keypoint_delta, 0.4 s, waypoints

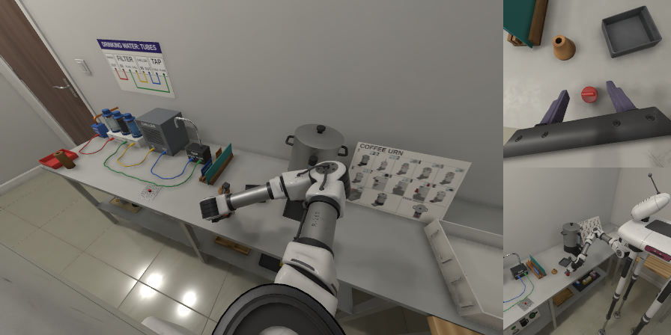R -117 645 440, 6 81 58, 99 0 -10, 70. Base. Camera 713, 0 68 74, 100 0 0

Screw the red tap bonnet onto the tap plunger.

R500550500500500501500500501 B500500500
